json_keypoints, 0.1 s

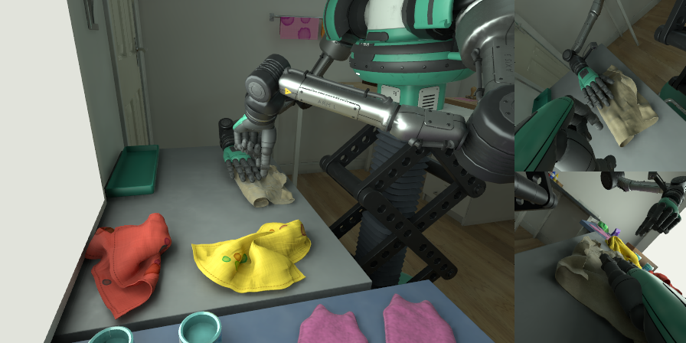R 392 -100 683, -5 45 -89, -8 89 45, 30, tips 55 104 74, 27 144 97, 5 154 101, -17 145 96, -40 123 85. L 404 113 837, -1 -1 -100, 3 100 -1, 25, tips 15 -19 124, 15 -74 125, 6 -43 74, -10 -40 66, -21 -39 59. Base. Camera 562 718 1089, -22 -89 -39, -97 23 2
{"right": {"points": [397.1, -153.6, 789.8, 393.7, -121.9, 671.5, 389.7, -77.6, 694.0], "thumb": [55.4, 103.8, 74.4], "index": [26.8, 143.5, 97.0], "middle": [4.5, 153.7, 101.2], "ring": [-17.4, 145.3, 96.5], "little": [-39.8, 122.6, 85.4]}, "left": {"points": [405.3, 113.3, 957.4, 404.8, 135.1, 837.2, 403.6, 90.2, 837.5], "thumb": [15.0, -18.8, 123.9], "index": [15.4, -74.5, 125.2], "middle": [6.3, -43.1, 74.0], "ring": [-9.6, -40.1, 65.8], "little": [-20.9, -39.3, 59.3]}, "base": [0.0, 0.0, 0.000]}

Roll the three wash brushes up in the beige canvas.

{"right": {"points": [402.9, -153.0, 788.5, 399.4, -121.3, 670.2, 395.5, -77.2, 692.5], "thumb": [56.1, 103.5, 75.0], "index": [26.8, 143.7, 96.9], "middle": [4.5, 153.5, 101.4], "ring": [-18.3, 144.8, 97.8], "little": [-39.6, 122.9, 85.1]}, "left": {"points": [405.3, 113.3, 957.3, 404.9, 135.2, 837.2, 403.7, 90.2, 837.5], "thumb": [15.2, -19.2, 123.9], "index": [15.3, -74.2, 125.2], "middle": [6.3, -43.1, 73.9], "ring": [-9.7, -40.1, 65.6], "little": [-21.5, -39.3, 58.7]}, "base": [0.1, 0.1, 0.000]}
